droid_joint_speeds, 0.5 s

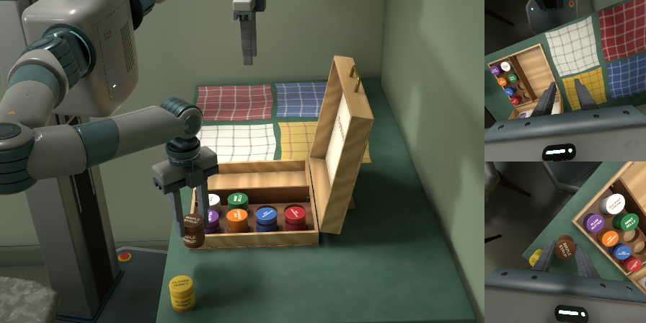R joints 104 75 -111 132 -93 82 -82, 421 -386 916, 0 0 -100, 67 74 0, 48. L joints 122 30 -100 122 117 -81 90, 448 89 1108, 0 -1 -100, -5 100 -1, 47. Torso joints 688. Base. Camera 829 -1424 1751, -23 82 -52, 97 23 -5

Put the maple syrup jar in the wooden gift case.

[-0.05, -0.57, 0.03, -0.28, 0.09, -0.12, 0.26, 0.68, 0.00, 0.00, 0.00, 0.00, 0.00, 0.00, 0.00, 0.63, 0.000, 0.000, 0.000, 0.000]
